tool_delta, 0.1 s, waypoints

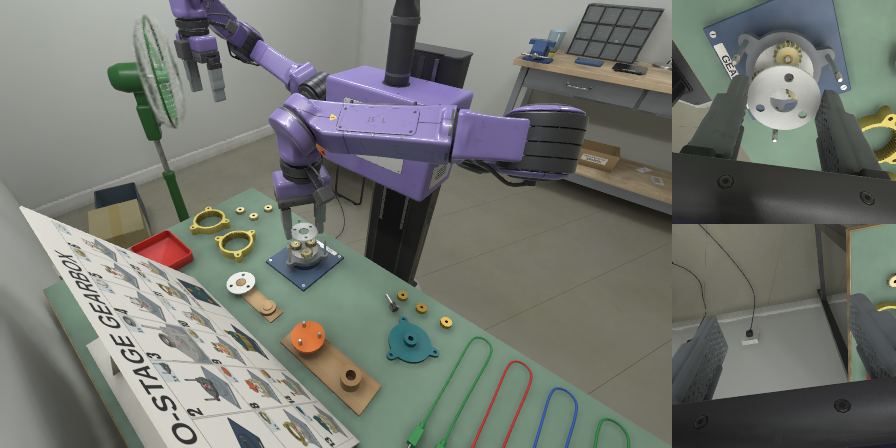R -313 259 816, 0 100 0, 75 0 -66, 94. L -51 406 472, 0 100 0, -95 0 -31, 53. Camera 501, 2 64 77, 100 -3 0

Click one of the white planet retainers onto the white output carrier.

R500500500 L500500530500500500490
